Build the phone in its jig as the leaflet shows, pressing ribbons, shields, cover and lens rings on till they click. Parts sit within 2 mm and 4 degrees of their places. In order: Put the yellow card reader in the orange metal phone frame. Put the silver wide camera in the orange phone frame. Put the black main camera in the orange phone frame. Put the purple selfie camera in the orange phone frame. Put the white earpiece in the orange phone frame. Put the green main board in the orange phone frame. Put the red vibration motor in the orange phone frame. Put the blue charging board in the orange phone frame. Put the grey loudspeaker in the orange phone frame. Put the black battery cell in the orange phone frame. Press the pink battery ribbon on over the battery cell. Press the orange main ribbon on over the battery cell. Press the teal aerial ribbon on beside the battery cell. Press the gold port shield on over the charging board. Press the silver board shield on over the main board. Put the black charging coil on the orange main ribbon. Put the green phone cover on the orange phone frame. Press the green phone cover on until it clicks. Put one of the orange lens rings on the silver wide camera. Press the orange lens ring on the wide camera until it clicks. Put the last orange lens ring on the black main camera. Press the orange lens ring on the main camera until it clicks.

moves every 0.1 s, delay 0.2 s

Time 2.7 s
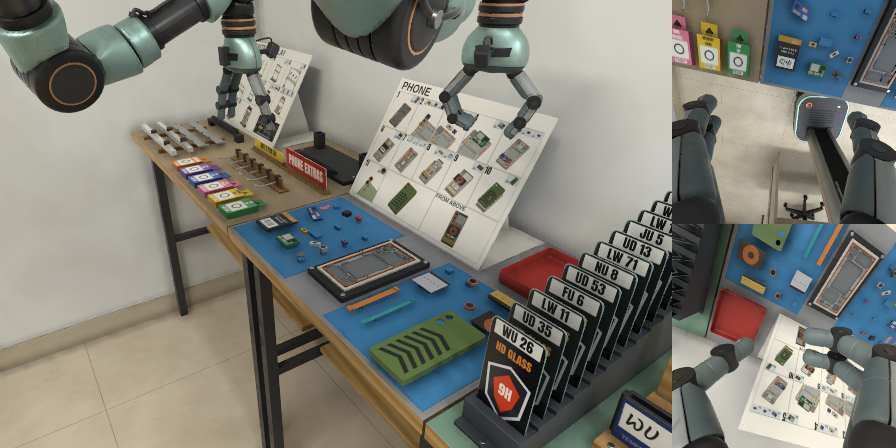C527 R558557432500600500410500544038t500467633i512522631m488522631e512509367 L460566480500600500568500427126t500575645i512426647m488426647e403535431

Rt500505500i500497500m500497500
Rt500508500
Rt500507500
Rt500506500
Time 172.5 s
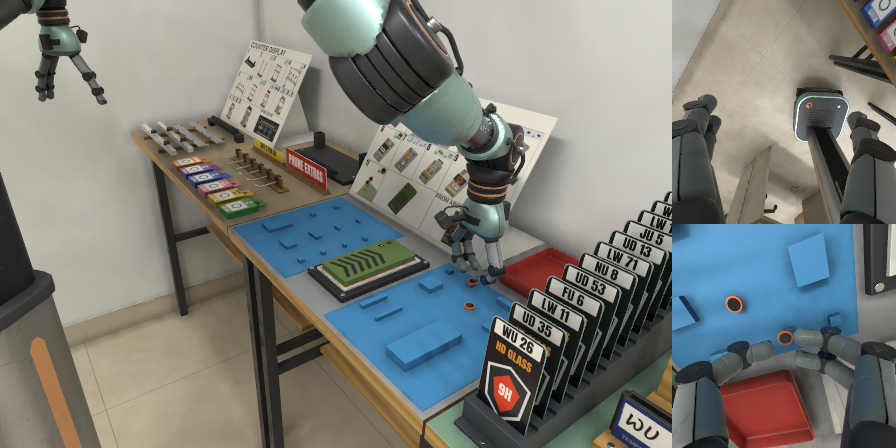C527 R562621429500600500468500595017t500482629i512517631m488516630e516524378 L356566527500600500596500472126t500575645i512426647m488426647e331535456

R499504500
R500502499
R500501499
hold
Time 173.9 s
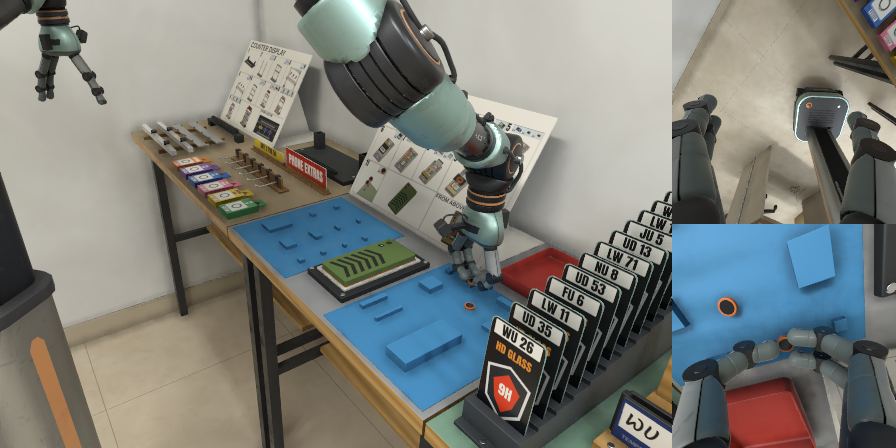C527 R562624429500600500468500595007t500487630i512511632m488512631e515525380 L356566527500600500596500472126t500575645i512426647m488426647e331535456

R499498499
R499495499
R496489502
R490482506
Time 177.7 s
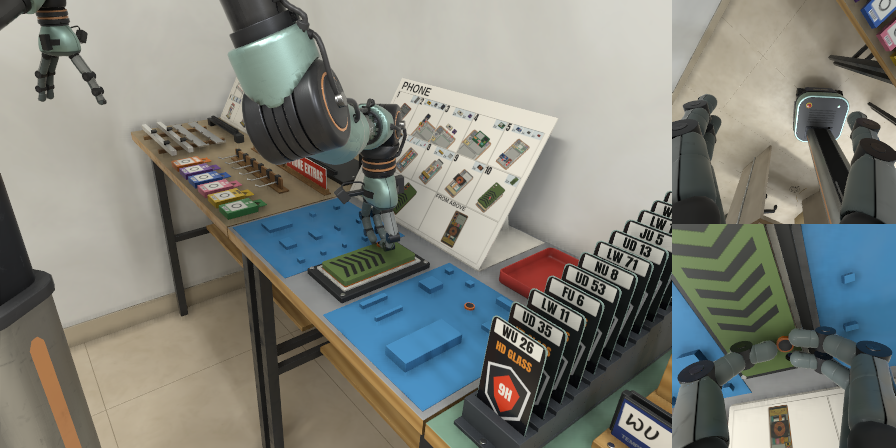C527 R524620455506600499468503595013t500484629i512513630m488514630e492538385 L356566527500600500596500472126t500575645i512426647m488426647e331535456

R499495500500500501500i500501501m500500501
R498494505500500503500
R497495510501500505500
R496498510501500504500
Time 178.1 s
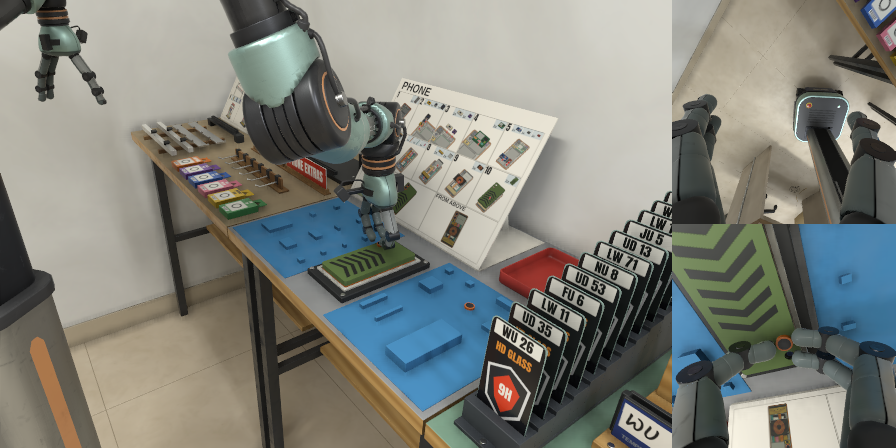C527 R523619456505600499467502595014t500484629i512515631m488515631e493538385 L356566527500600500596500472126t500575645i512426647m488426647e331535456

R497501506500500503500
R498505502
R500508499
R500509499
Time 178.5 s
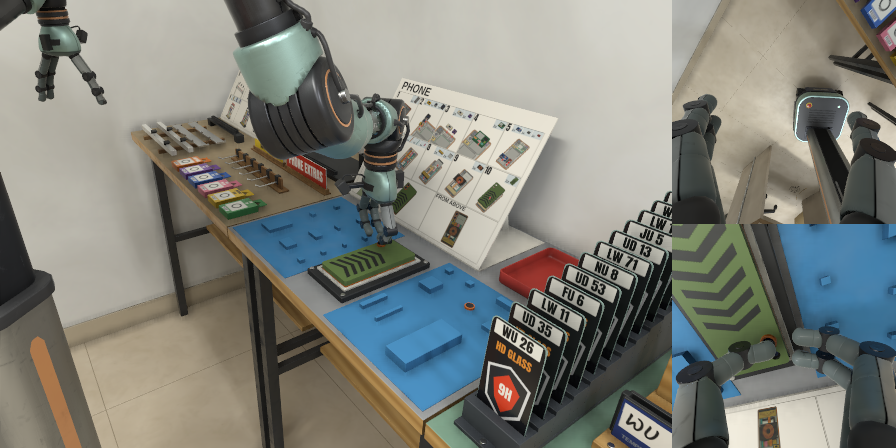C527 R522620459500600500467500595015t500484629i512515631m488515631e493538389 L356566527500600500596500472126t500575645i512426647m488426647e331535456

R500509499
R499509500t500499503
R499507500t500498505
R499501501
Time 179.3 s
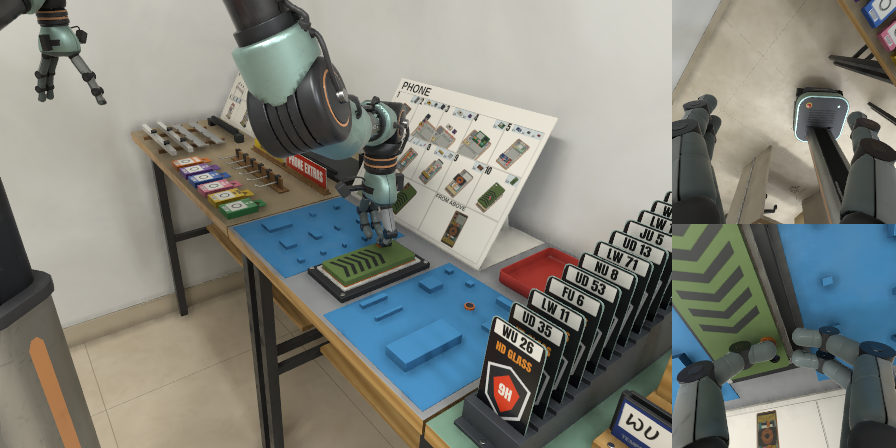C527 R522620459500600499467501595015t500484631i512515631m488515631e493538389 L356566527500600500596500472126t500575645i512426647m488426647e332535456

Rt500501499
Rt500501498
Rt500501497
hold
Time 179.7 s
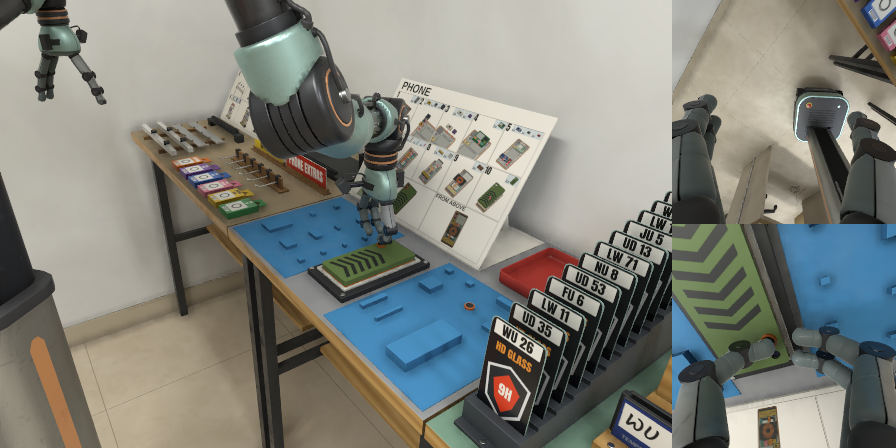C527 R522618459500600500467500595015t500483631i512515631m488515631e493538388 L356566527500600500596500472126t500575645i512426647m488426647e331535456

hold
hold
hold
R500499499
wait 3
R501497498500501500500t500499500i500501500m500502500
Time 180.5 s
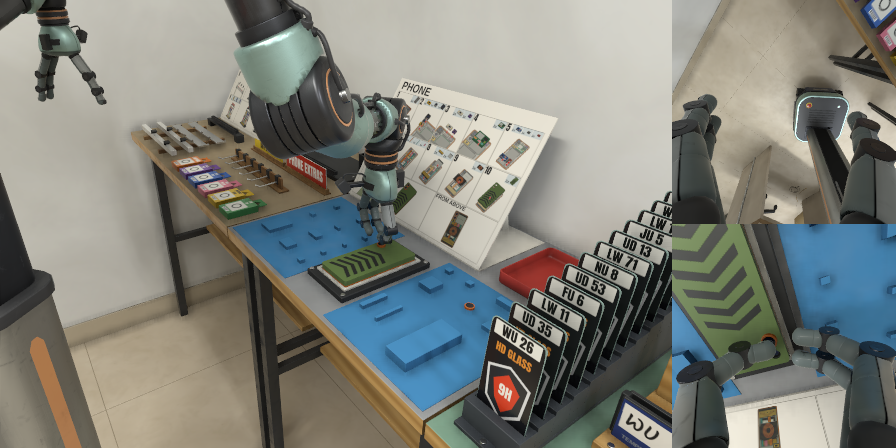C527 R522619459500600500467500595015t500484629i512515631m488515631e493538388 L356566527500600500596500472126t500575645i512426647m488426647e331535456

R504495494
R512494483500503500500
R522495470500505500500
R532497458500507500500
R537499451500508500500
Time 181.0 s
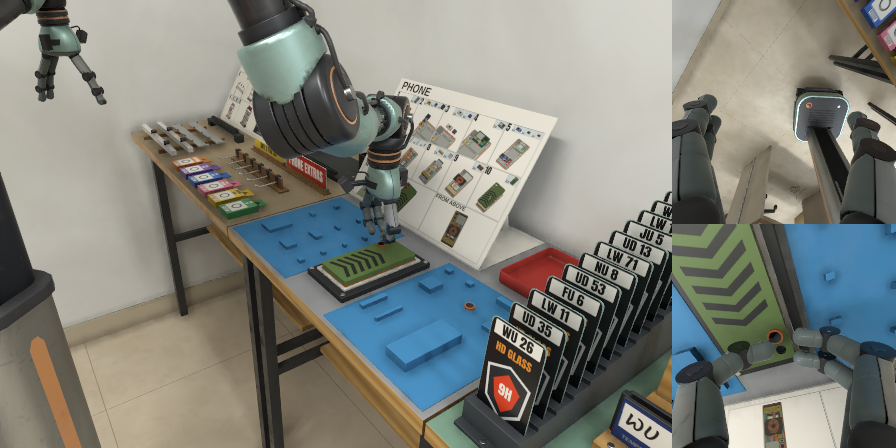C527 R526617455500600499470501596017t500483630i512516631m488516631e498536382 L356566527500600500596500472126t500575645i512426647m488426647e331535456

R538501449501508500500
R538502450500508500500
R537503450500508500500
R534504454500508500500
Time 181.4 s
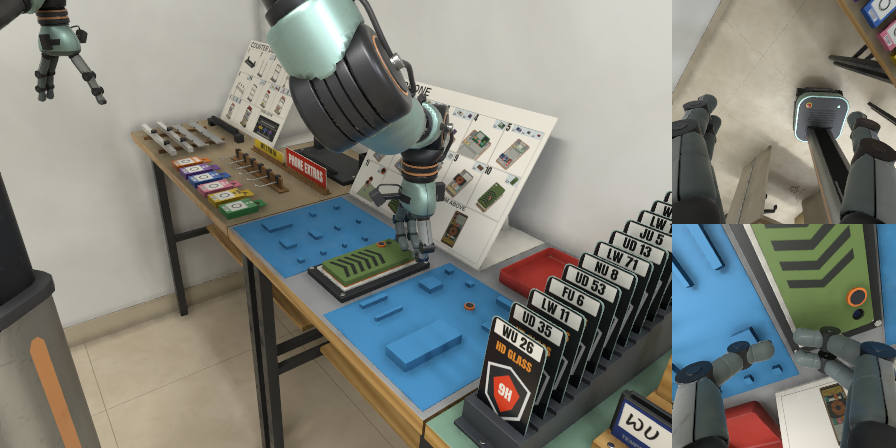C527 R541617436500600500481500598017t500483630i512516631m488517631e511525368 L356566526500600500596500472126t500575645i512426647m488426647e331535456

R527506463500506500500
R521507472500505500500
R513508482
R507508489500502500500
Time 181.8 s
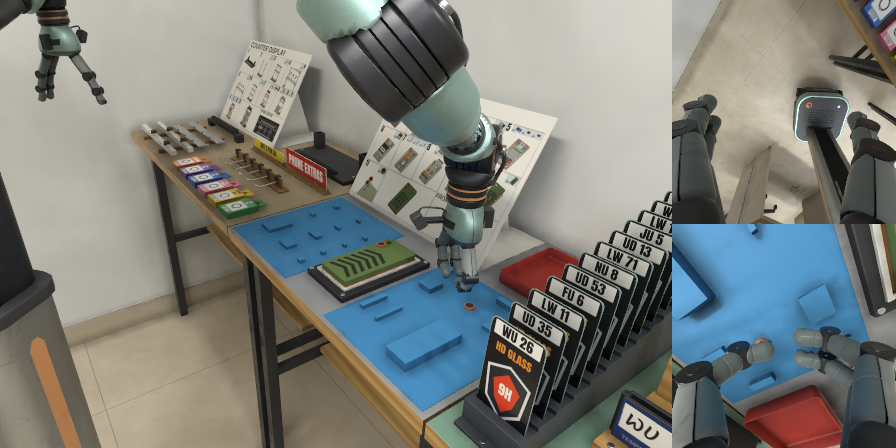C527 R554620419500600500491500600017t500483630i512516631m488517631e517518363 L356566526500600500596500472126t500575645i512426647m488426647e331535456

R502506495
R500503498
hold
hold
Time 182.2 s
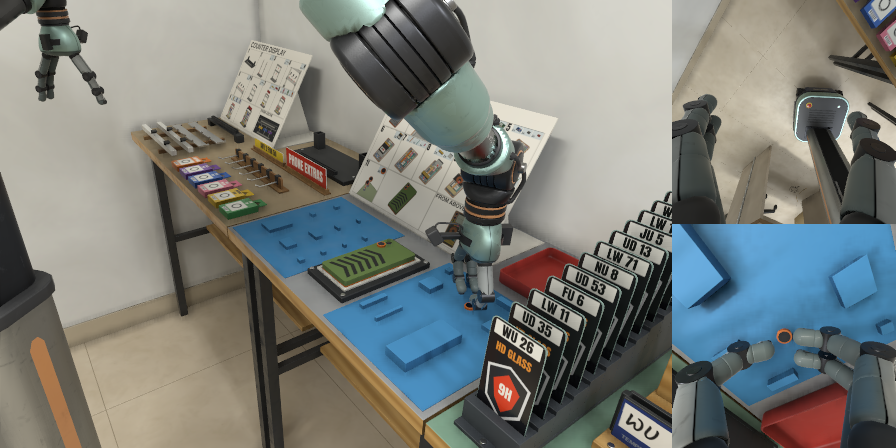C527 R557623415499600500493500600017t500483630i512516631m488517631e516518364 L356566527500600500596500472126t500575645i512426647m488426647e332535456

hold
R499503499
R499506499
R499507499
R500506499
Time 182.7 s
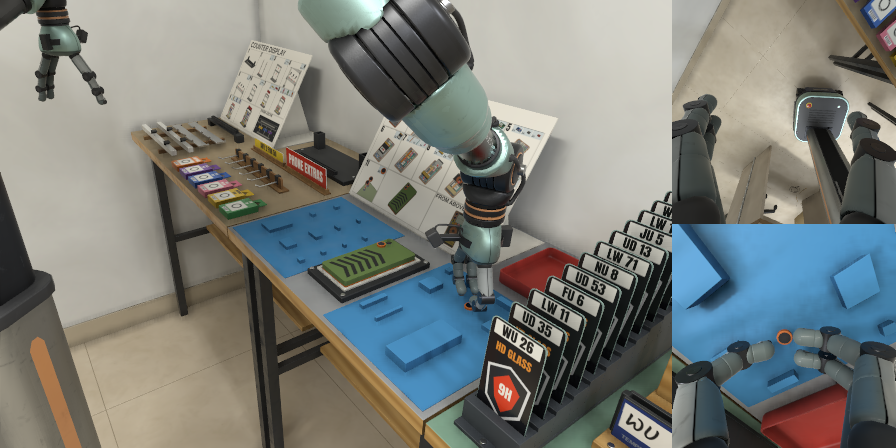C527 R557624415500600500493500600017t500483630i512516631m488517631e515520365 L356566527500600500596500472126t500575645i512426647m488426647e332535456

R500504499
R500502499
hold
hold
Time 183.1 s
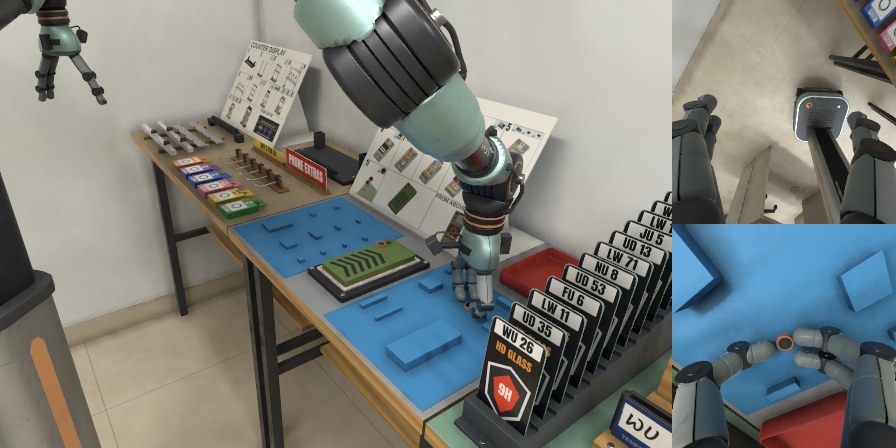C527 R557626415500600500493500600017t500483630i512516631m488517631e515521367 L356566527500600500596500472126t500575645i512426647m488426647e332535456

hold
hold
hold
R498499499
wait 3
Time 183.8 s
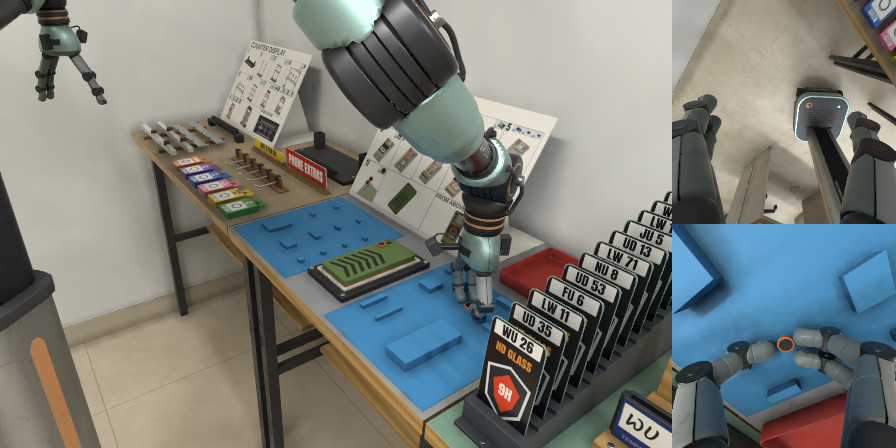C527 R557627414500600500493500600017t500483630i512516631m488517631e514521366 L356566527500600500596500472126t500575645i512426647m488426647e331535456

Rt500505500i500495500m500495500
hold
Rt500505500i500495500m500495500
Rt500504500i500494500m500495500
Rt500498500i500497500m500497500
Rt500500498i500498498m500498498
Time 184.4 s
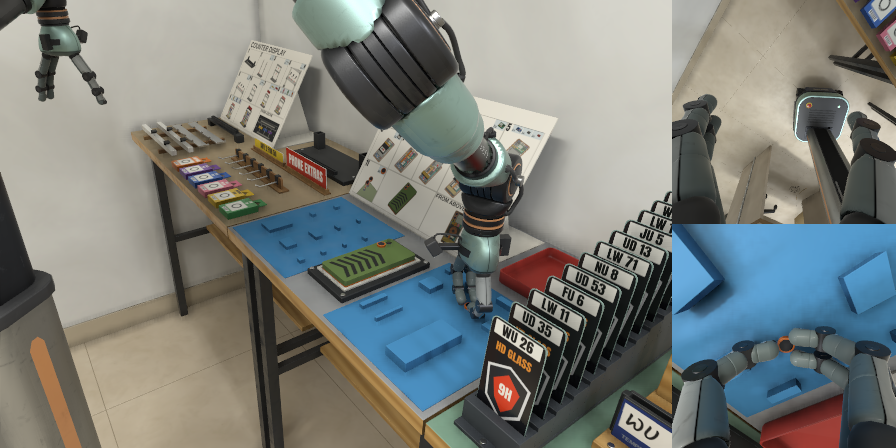C527 R557627414500600500493500600008t500487630i512512631m488512631e514521366 L356566527500600500596500472126t500575645i512426647m488426647e331535456

Rt500502498
Rt500504498i500498498m500498498
R499498500i500498499m500498499
R499495500
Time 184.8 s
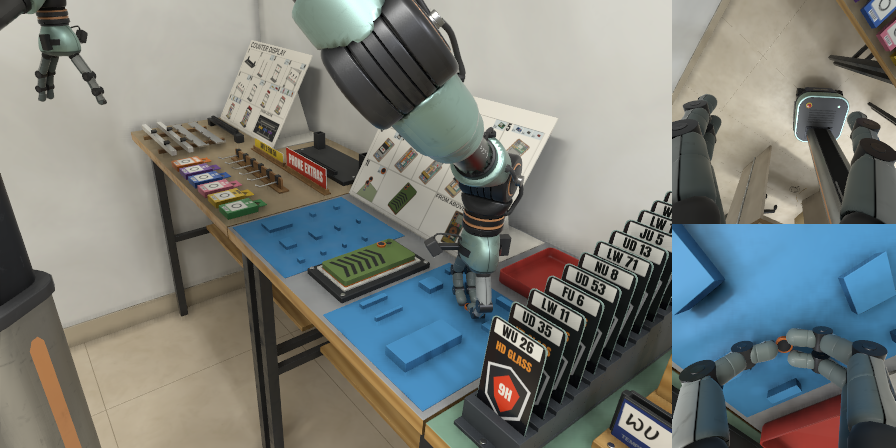C527 R557627414500600500493500600008t500486629i512511631m488511630e514521366 L356566527500600500596500472126t500575645i512426647m488426647e331535456

R498489501
R496481504
R489477516
R477479532
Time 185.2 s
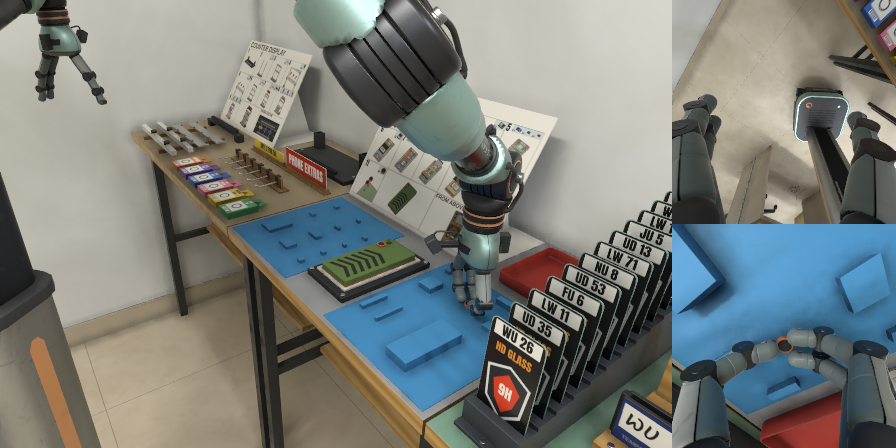C527 R556624415500600500493500600008t500487629i512511631m488511631e516519364 L356566527500600500596500472126t500575645i512426647m488426647e332535456

R469484545
R464488552
R463492554
R462495555
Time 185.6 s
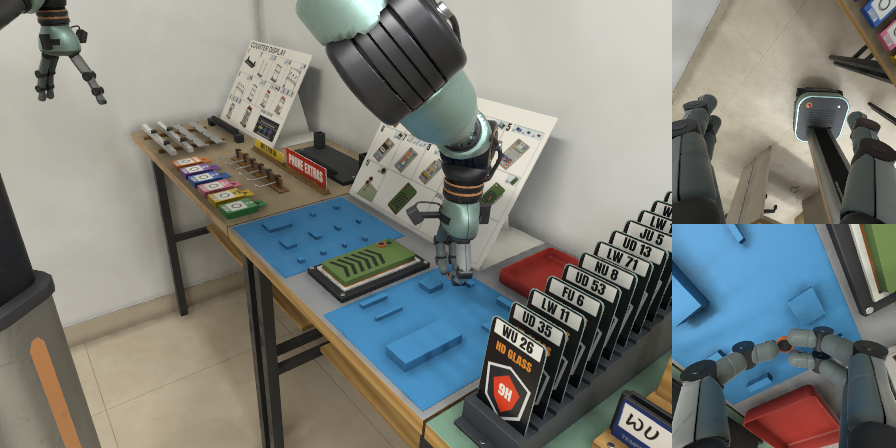C527 R547617429500600500493500600008t500487629i512511631m488511631e513523368 L356566526500600500596500472126t500575645i512426647m488426647e332535456

R467498548
R472500540
R480501528
R486502519
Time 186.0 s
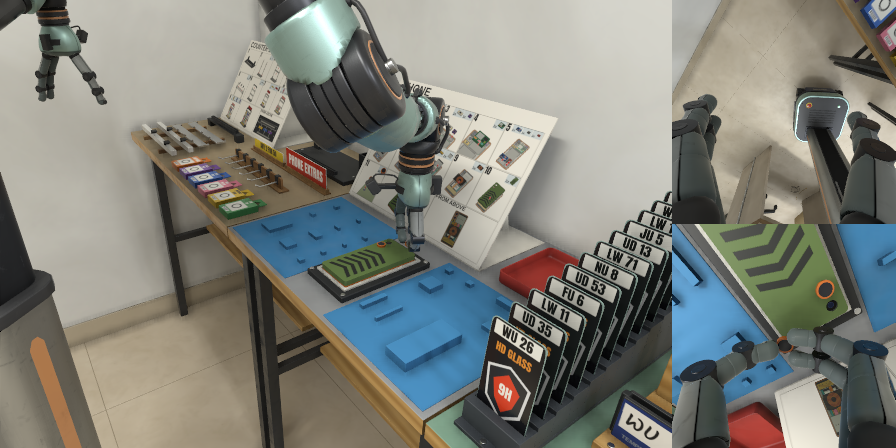C527 R533615450500600500493500600008t500487629i512511631m488511631e501534382 L356566527500600500596500472126t500575645i512426647m488426647e332535456

R492503510
R496502504
R499501501
hold
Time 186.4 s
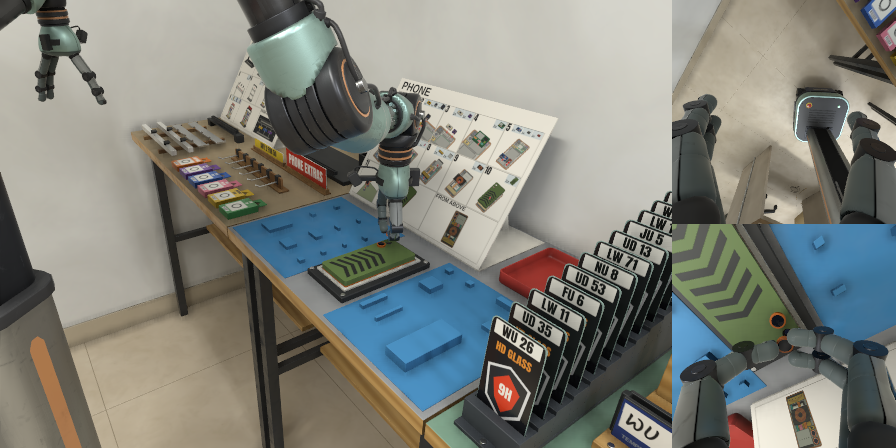C527 R528616458500600500493500600008t500487629i512511631m488511631e497536387 L356566527500600500596500472126t500575645i512426647m488426647e331535456

hold
hold
R499502499499500499500
R499506499499500498500
R498507500499500498500
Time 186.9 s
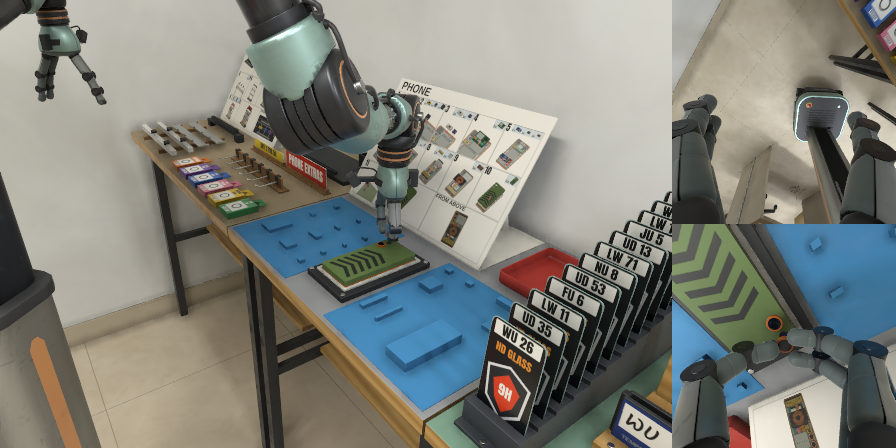C527 R528617458500600500493500600008t500487629i512511631m488511631e497536388 L356566527500600500596500472126t500575645i512426647m488426647e331535456

R499505500499500498500
R499503499
R500503498
hold
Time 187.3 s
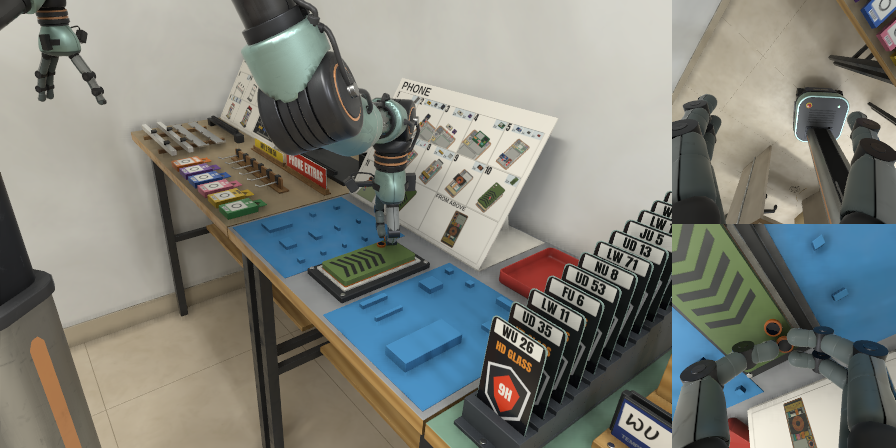C527 R527620458502600498493502600008t500487629i512511631m488511631e495537390 L356566527500600500596500472126t500575645i512426647m488426647e331535456

hold
hold
Rt500502499i500499499m500499499
Rt500501500i500499500m500499500
Rt500498500i500502500m500502500
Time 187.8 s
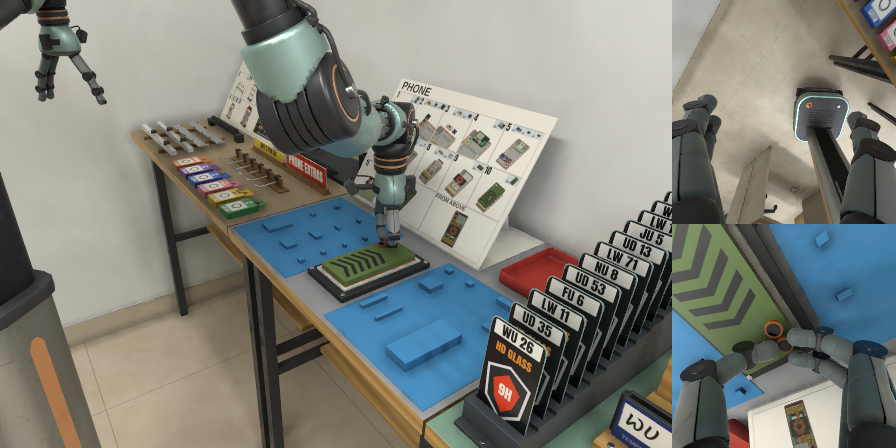C527 R527620458503600498493502600008t500487629i512511631m488511631e495537390 L356566527500600500596500472126t500575645i512426647m488426647e331535456

Rt500497500i500503500m500503500
Rt500497500
Ri500503500m500502500
hold
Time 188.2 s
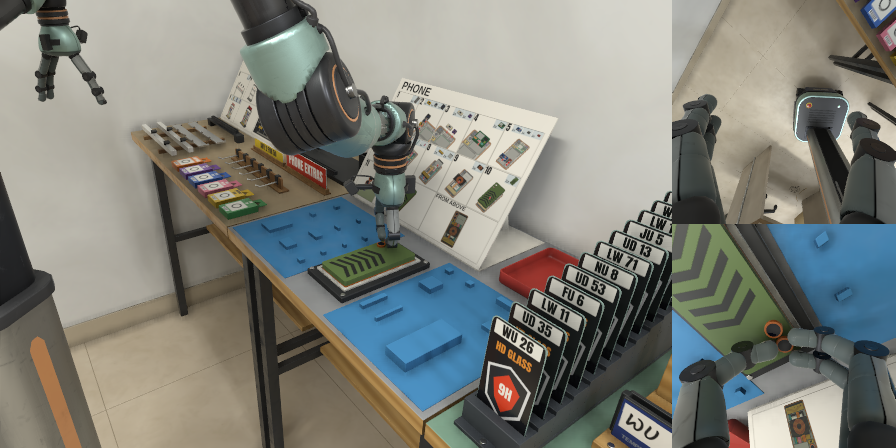C527 R527620458503600498493502600012t500485630i512513631m488513631e495537390 L356566527500600500596500472126t500575645i512426647m488426647e331535456

Rm500501500
R499498499
R499497499
R500495503500500501500
R500494508501500502500
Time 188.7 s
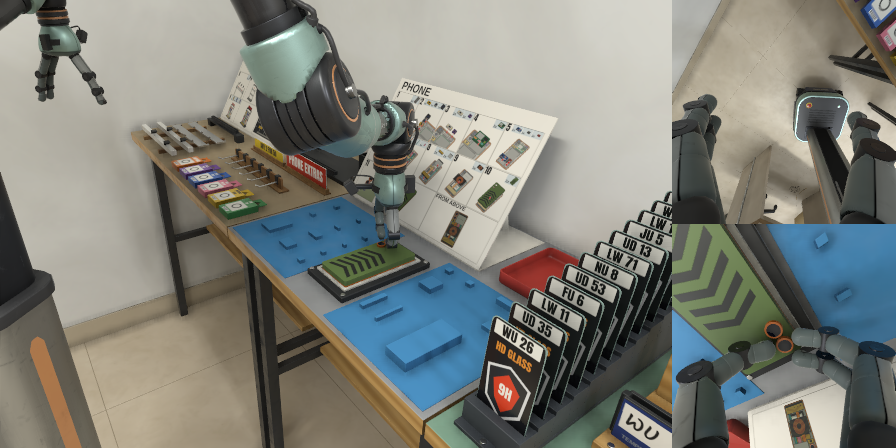C527 R527620458503600498493502600015t500483630i512515631m488515631e495537389 L356566527500600500596500472126t500575645i512426647m488426647e331535456

R500495510502500502500
R499499508
R500503504
R499507501
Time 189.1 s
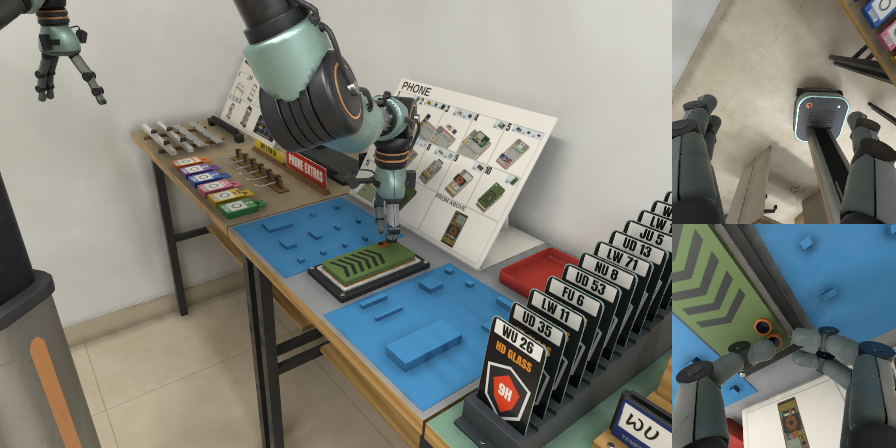C527 R527619461500600500493501600015t500483630i512515631m488515631e496537392 L356566527500600500596500472126t500575645i512426647m488426647e331535456

R499509500
R499509500
R499509500t500500502
R499508500
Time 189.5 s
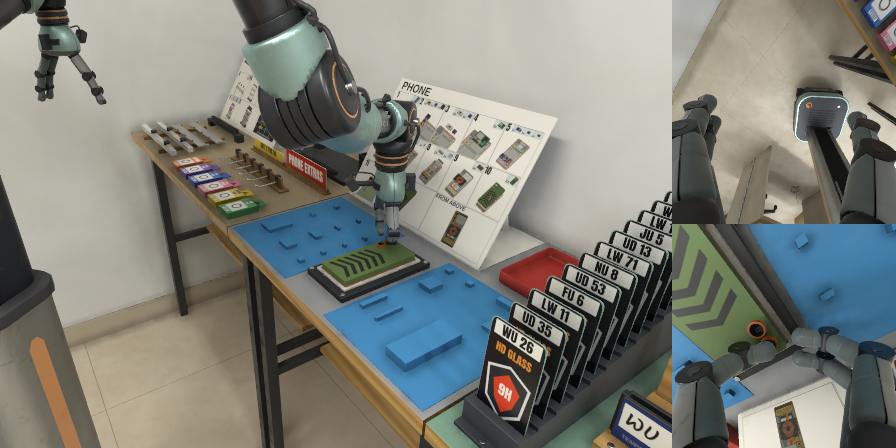C527 R527621462501600499493501600014t500484627i512515631m488515631e495537394 L356566526500600500596500472126t500575645i512426647m488426647e331534456

R499505501501500501500t500500504
R499500501t500500505
R499495500t500500505
R499493500t500500504
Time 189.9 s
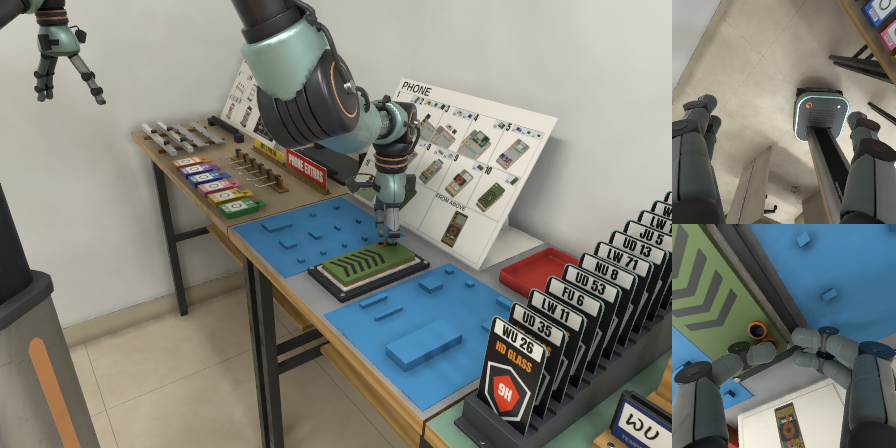C527 R527621462500600499493501600015t500484628i512515631m488515631e495537394 L356566526500600500596500472126t500575645i512426647m488426647e332535456

R499493500
R499495499t500500499
Rt500500498
hold
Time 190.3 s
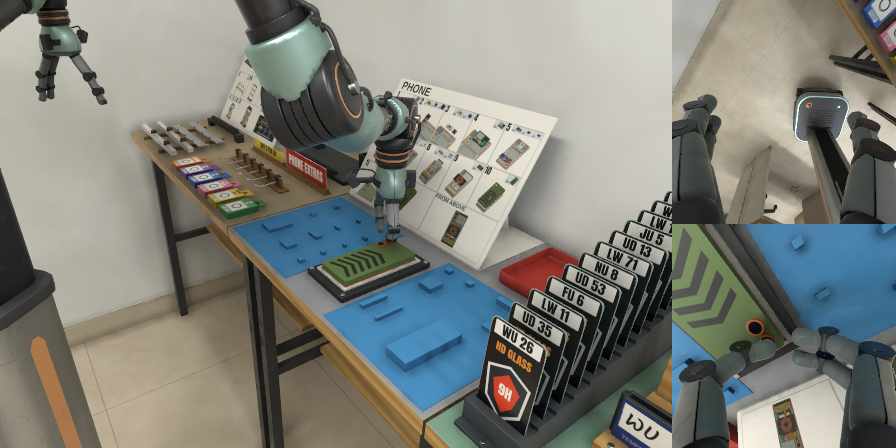C527 R527619462500600500493500600015t500484632i512515631m488515631e496537393 L356566527500600500596500472126t500575645i512426647m488426647e331535456

hold
hold
hold
R501499499
hold
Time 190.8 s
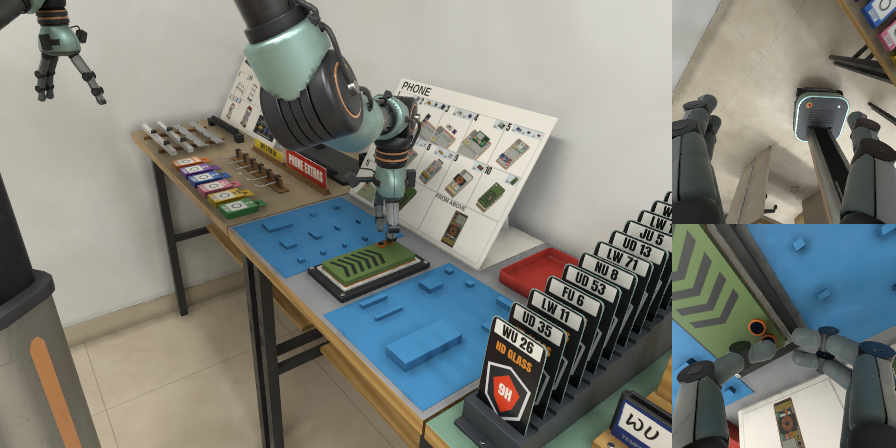C527 R527619462500600500493500600015t500484630i512515631m488515631e496537392 L356566527500600500596500472126t500575645i512426647m488426647e331535456

hold
hold
R499495499t500492500i500508500m500508500
R497489499t500484501i500517500m500517500
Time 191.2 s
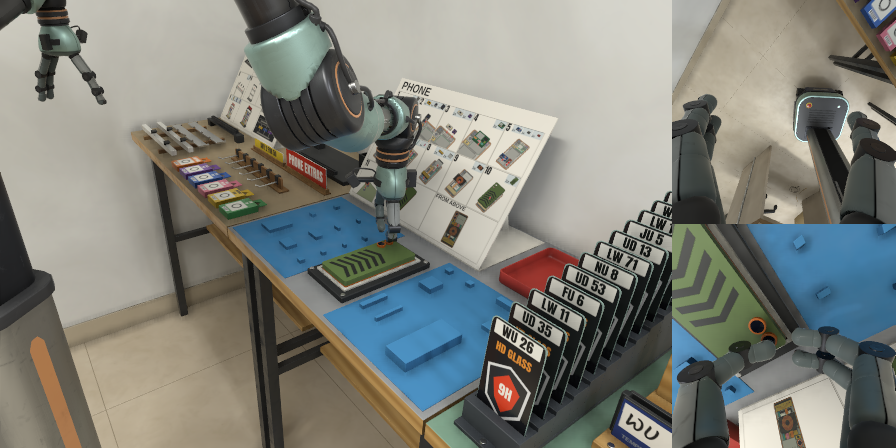C527 R528619462500600500493500600015t500484630i512515631m488515631e496537392 L356566527500600500596500472126t500575645i512426647m488426647e331535456

R488477497t500481506i500524511m500524511
R476467494t500481513i500517513m500517513
R460464491t500487512
R450469489i500506505m500506505
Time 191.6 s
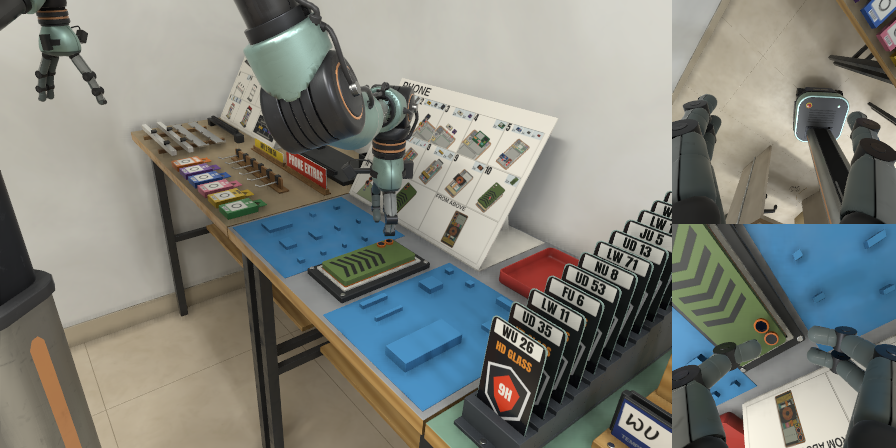C527 R523610461500600500493500600056t500464637i512537640m488537640e495537387 L356566527500600500596500472126t500575645i512426647m488426647e331535456

R454478490
R467486493
R481493496
R490497498t500499499
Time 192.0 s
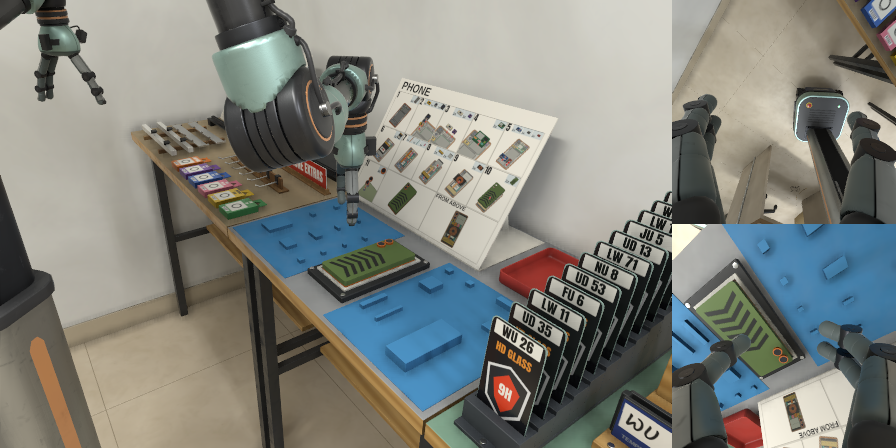C527 R505601457500600500493500600069t500457645i512543645m488543645e486540380 L356566526500600500596500472126t500575645i512426647m488426647e331535456

Rt500499500
hold
hold
hold
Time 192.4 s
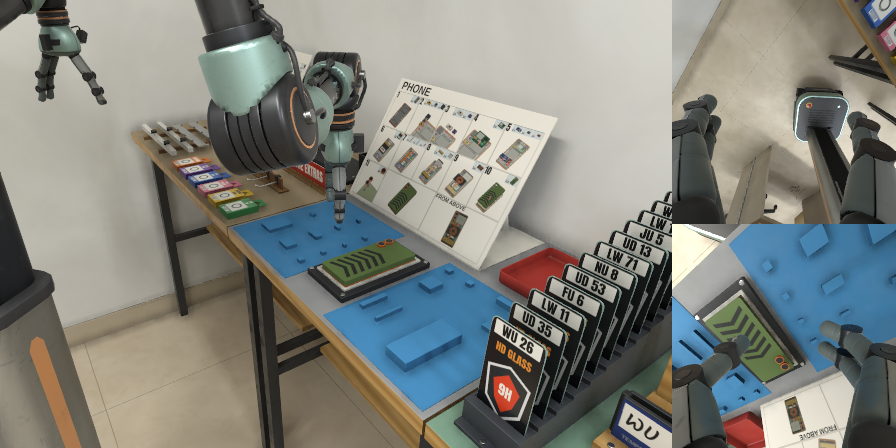C527 R503600457500600500493500600070t500456644i512543645m488543645e483540380 L356566527500600500596500472126t500575645i512426647m488426647e332535456

hold
hold
hold
hold
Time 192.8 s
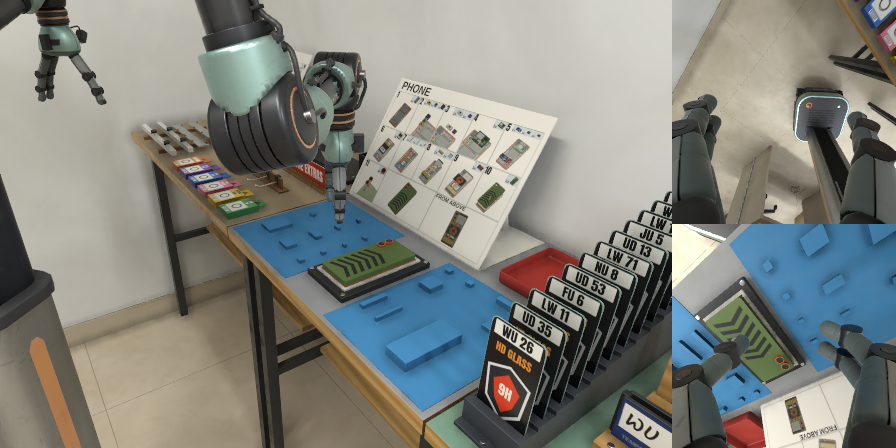C527 R503600457500600500493500600070t500456644i512543645m488543645e484540380 L356566527500600500596500472126t500575645i512426647m488426647e331535456

hold
hold
